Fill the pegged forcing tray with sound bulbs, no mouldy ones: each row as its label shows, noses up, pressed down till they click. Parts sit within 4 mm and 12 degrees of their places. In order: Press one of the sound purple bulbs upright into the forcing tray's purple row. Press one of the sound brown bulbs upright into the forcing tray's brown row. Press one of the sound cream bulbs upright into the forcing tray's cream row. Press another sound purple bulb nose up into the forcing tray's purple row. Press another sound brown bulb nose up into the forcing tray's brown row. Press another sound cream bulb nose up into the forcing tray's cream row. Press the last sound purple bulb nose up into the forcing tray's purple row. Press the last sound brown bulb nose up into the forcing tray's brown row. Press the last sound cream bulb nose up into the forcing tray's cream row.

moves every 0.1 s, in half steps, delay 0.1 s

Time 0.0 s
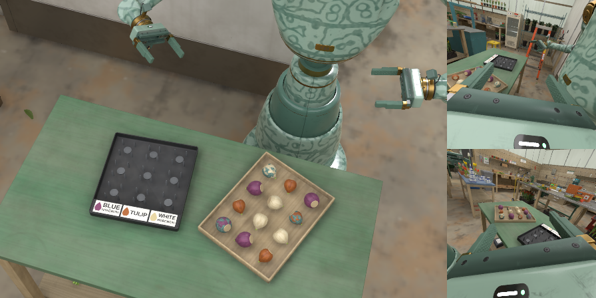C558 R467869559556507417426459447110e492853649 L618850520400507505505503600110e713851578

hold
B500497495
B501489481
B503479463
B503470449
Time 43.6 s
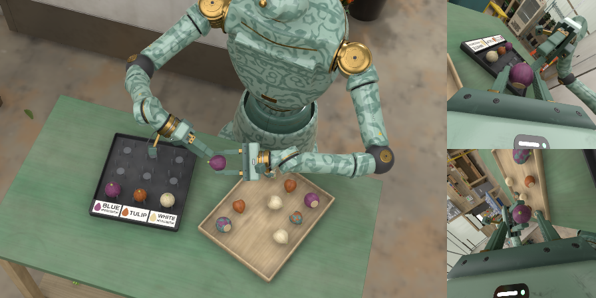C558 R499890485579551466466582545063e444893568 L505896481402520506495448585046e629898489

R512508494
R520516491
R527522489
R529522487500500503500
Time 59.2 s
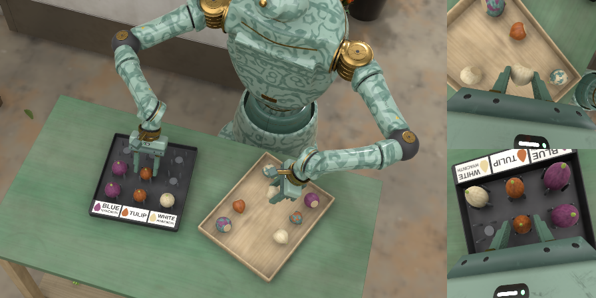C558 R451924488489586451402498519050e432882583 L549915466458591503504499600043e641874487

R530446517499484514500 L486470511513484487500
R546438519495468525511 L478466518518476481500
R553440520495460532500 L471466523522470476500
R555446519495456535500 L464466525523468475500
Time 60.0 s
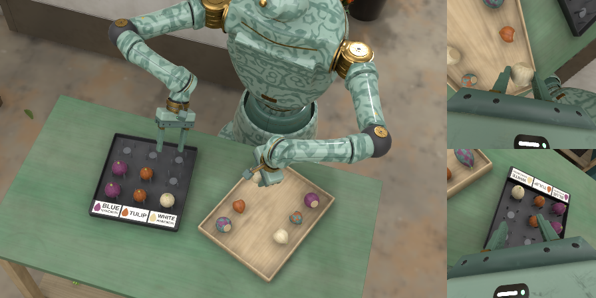C558 R474899496483576437417455468061e432866582 L535901476485596522458474587043e612861482

R564454513494454536500 L459470528525466476500
R567456513495456535500 L460472530525468476500
R567458513495454535500 L459474531525468476500
R568458511495454535500 L458474530523468478500
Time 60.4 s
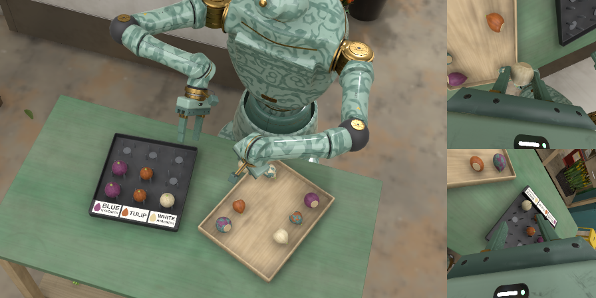C558 R488889499487568428448433447061e434857578 L526894483495592538433469567043e596857484

R569460510495454535500 L458474530523468475500
R571462508495456535500 L460474530523468475500
R566466505495458532500 L462476528521470481500
R561472501494462529500 L468480523518476484500
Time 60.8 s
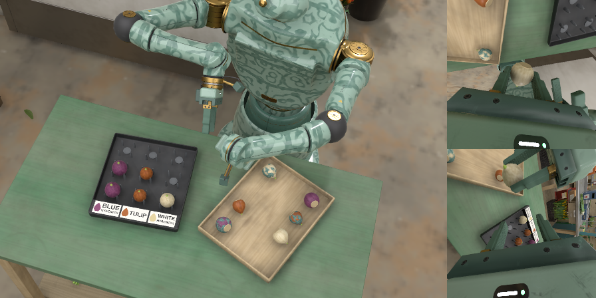C558 R502882501494563423483423439061e438850574 L518889488500585552416472546043e584854488

R546482494497470523500 L475486518513482487500
R532494490499480514500 L481490513508488491500
R516500493498490506500 L491494508504494495500
R504500498
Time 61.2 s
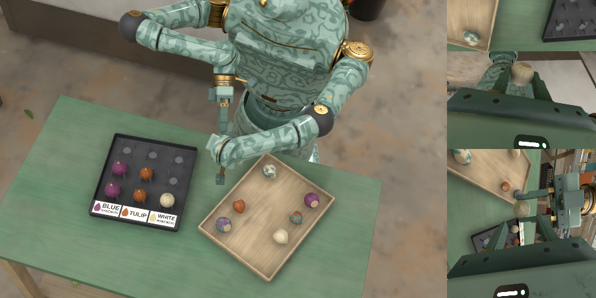C558 R511879499500560420507420440061e443845569 L512887492500580560408476532043e575854493

hold
hold
R502504494
R505510484
R507518472503502500500
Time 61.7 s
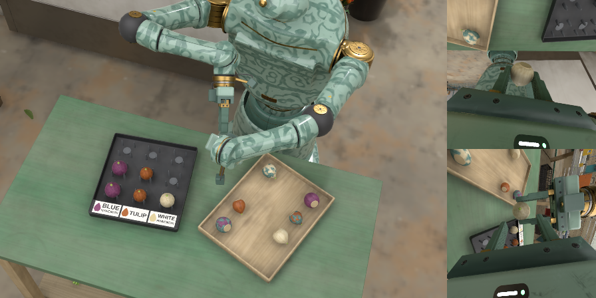C558 R511880498500560420507420440061e444846568 L512887492500580560408476532043e575854493

R508524465
R505526465503502500500
R501524470
R502518478
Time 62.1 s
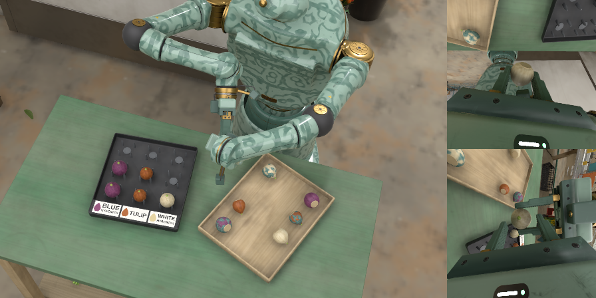C558 R512885490499562422506422438061e447850562 L512887492500580560408476532043e575854493

R503510487500500500460
R501504496500500500460
R500500500500500500460
R500498500500500500490
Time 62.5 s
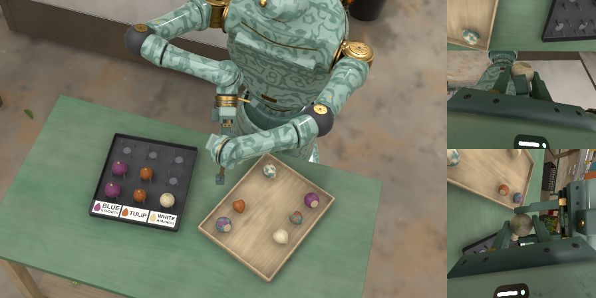C558 R513888488499562422506422438043e447851561 L512887492500580560408476532043e575854493

R500498500500500500490 L500498503502500501531
R500498500500500500490
L502498501
hold
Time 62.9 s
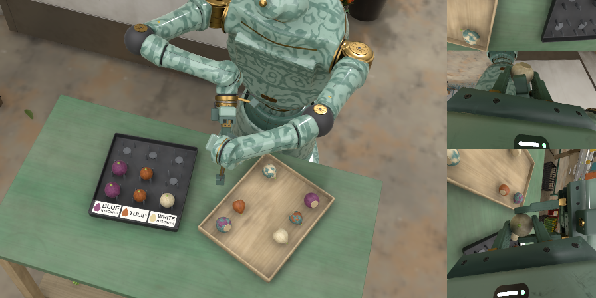C558 R513888488499563422506422437043e447851561 L512886492500580560408476532043e575854493

L502500501500500500500
hold
R503498505 L500496500
R513492516500504497500 L498486493
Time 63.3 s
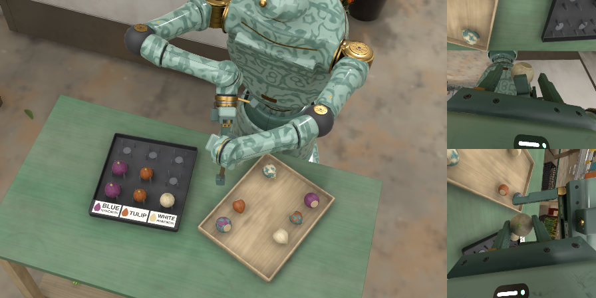C558 R513888488499563422506422437043e447851561 L512886491500580560408476532074e575854493

R519486524501508493500 L496476486
R508492519502512491500 L501472483498500499500
R490502510502516488500 L506472479497500497500
R481506505501518486500 L510474478497498497500
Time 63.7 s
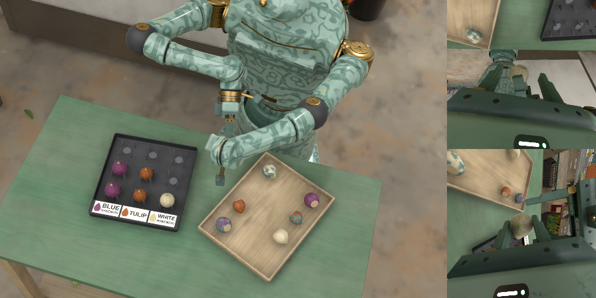C558 R514887491497564423495423437043e448850561 L512881488500580559408477532074e569849498

R481506505501518486500 L512480479497498497500
R481508505503518487500 L519480477494498498500e490480515
R479510501503520487500 L529486477488494498500e543460486
R476510498503520484500 L539494478483488499500
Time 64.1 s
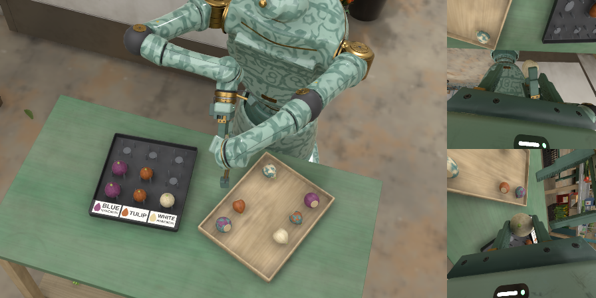C558 R509889492493566425477426437043e446852562 L516877482500583555407480530074e570844499

R476512498501522483500 L542498480480488499500
R471514497502524481500 L548502479478488498483
R460518496505532475500 L567514477470482496500
R452526492505542468500 L587528475463478495500
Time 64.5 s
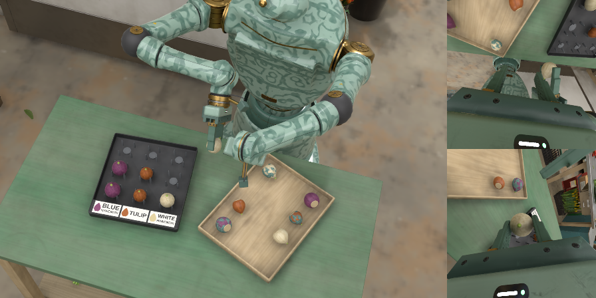C558 R503891491490568428458431441043e444855563 L526878478497591542404486525057e585839493

R451528491505546465500 L593534480461476497500
R449528492505544465500 L592540485463476495500
R449530492505544465500 L590546488462476493500
R451530491504546467500 L588548489461478491500
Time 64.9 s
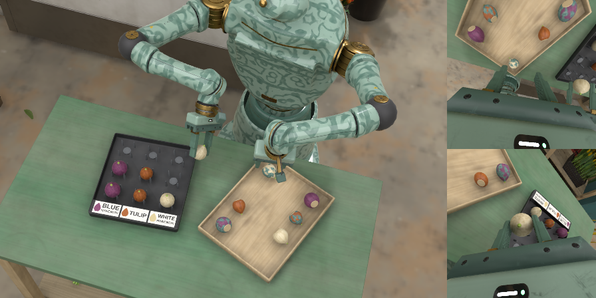C558 R492898489486575435424450458043e441863566 L546887473495599513401494509057e614837488

R452532489504546467500 L590550491461478494500
R454534491505544465500 L588554494461476494500
R456536490505544465500 L585558494462476493500
R458538492507544467500 L578558496465478492500
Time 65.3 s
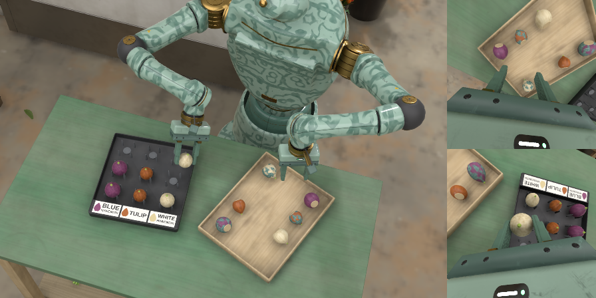C558 R481906486486582444404475487043e439871568 L566899471501598482400499491057e635840491

R462538493504540470500 L567554497471482494500
R471538494503536474500 L552548499477486497500
R480536496502524481500 L533540501487492497500
R488532498500512490500 L517530501
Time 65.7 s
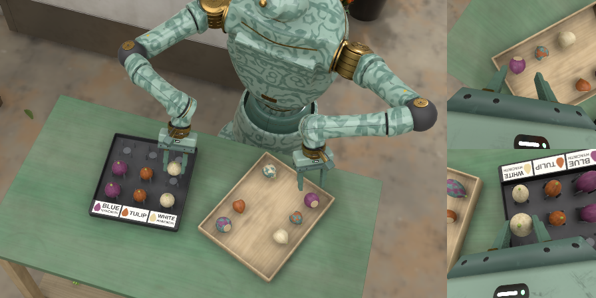C558 R473916484490587451401498517043e439881571 L580912470508592462402499478057e646846493

R496516499 L507514501
R499504502 L502502501
R502498501500500500500
hold
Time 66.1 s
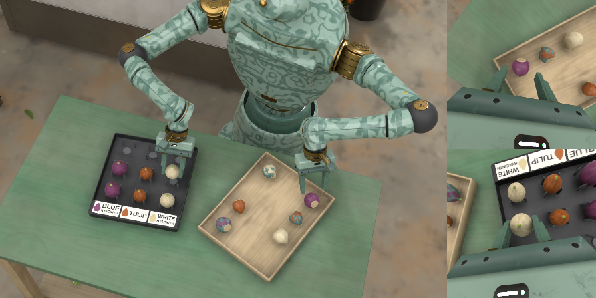C558 R472918484491587451402500519043e439882571 L580914470508592462402500478057e646847493

R500502500 L500500500
R500516500497500500500 L500506500
R500530500496500499500 L501514498
R500536503 L503524497
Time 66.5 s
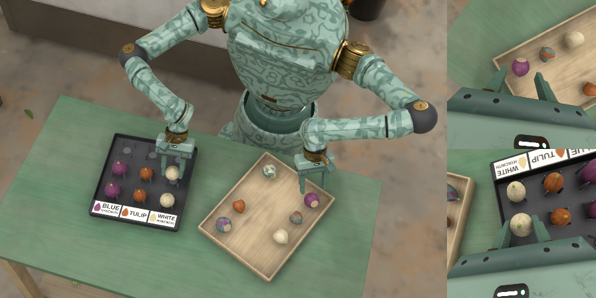C558 R472922484491586450402501519043e439885572 L580915469508592462402500478057e646848492

R500532503 L504532495
R502528501 L502538494
R500526500 L502540494e488514493
R500524500 L502534494
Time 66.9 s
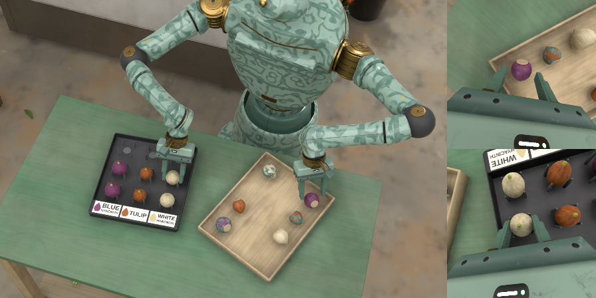C558 R472928484491586449402501519043e439889573 L581924468509592462402500478057e645851491

R499528502 L501526496
R499538502 L499520494500498500500
R497544500 L499512494
R499544502 L498506496
